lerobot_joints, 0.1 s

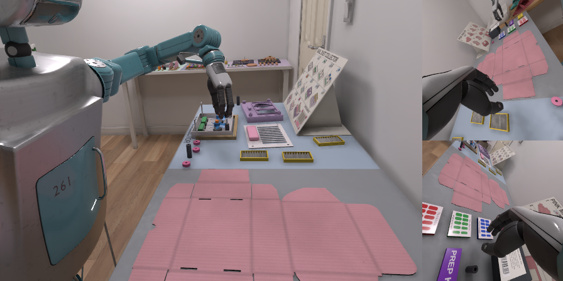R joints 93 90 -73 107 116 -67 -44, 459 -393 117, 0 0 -100, 54 84 0, 29, tips 15 25 124, 24 68 125, 7 69 125. L joints 83 90 -53 119 116 -71 -30, 432 333 167, 0 0 -100, -51 86 0, 26, tips 15 -26 125, 23 -67 126, 6 -68 126. Torso joints 168. Base. Camera 510 -469 418, -13 91 -39, 99 11 -6
{"right_j1.pos": 93.1, "right_j2.pos": 90.2, "right_j3.pos": -72.6, "right_j4.pos": 107.4, "right_j5.pos": 116.4, "right_j6.pos": -67.2, "right_j7.pos": -44.1, "right_grip.pos": 30, "right_thumb_x.pos": 15.2, "right_thumb_y.pos": 25.2, "right_thumb_z.pos": 124.2, "right_index_x.pos": 23.6, "right_index_y.pos": 68.4, "right_index_z.pos": 125.3, "right_middle_x.pos": 6.5, "right_middle_y.pos": 68.9, "right_middle_z.pos": 125.5, "left_j1.pos": 83.5, "left_j2.pos": 89.8, "left_j3.pos": -52.7, "left_j4.pos": 118.7, "left_j5.pos": 115.9, "left_j6.pos": -71.1, "left_j7.pos": -30.3, "left_grip.pos": 27, "left_thumb_x.pos": 14.8, "left_thumb_y.pos": -26.5, "left_thumb_z.pos": 124.6, "left_index_x.pos": 23.5, "left_index_y.pos": -67.1, "left_index_z.pos": 125.8, "left_middle_x.pos": 6.3, "left_middle_y.pos": -67.6, "left_middle_z.pos": 125.5, "t1.pos": 168.4, "forward.pos": 0.0, "left.pos": 0.0, "turn_left.pos": 0.0}

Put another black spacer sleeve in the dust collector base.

{"right_j1.pos": 93.1, "right_j2.pos": 90.1, "right_j3.pos": -72.6, "right_j4.pos": 107.4, "right_j5.pos": 116.3, "right_j6.pos": -67.2, "right_j7.pos": -44.0, "right_grip.pos": 30, "right_thumb_x.pos": 15.4, "right_thumb_y.pos": 25.1, "right_thumb_z.pos": 124.2, "right_index_x.pos": 23.6, "right_index_y.pos": 68.5, "right_index_z.pos": 125.3, "right_middle_x.pos": 6.5, "right_middle_y.pos": 69.0, "right_middle_z.pos": 125.4, "left_j1.pos": 83.5, "left_j2.pos": 89.8, "left_j3.pos": -52.7, "left_j4.pos": 118.7, "left_j5.pos": 115.9, "left_j6.pos": -71.1, "left_j7.pos": -30.4, "left_grip.pos": 28, "left_thumb_x.pos": 14.9, "left_thumb_y.pos": -26.2, "left_thumb_z.pos": 124.6, "left_index_x.pos": 23.4, "left_index_y.pos": -67.1, "left_index_z.pos": 125.8, "left_middle_x.pos": 6.3, "left_middle_y.pos": -67.9, "left_middle_z.pos": 125.5, "t1.pos": 168.4, "forward.pos": 0.0, "left.pos": -31.4, "turn_left.pos": 0.0}
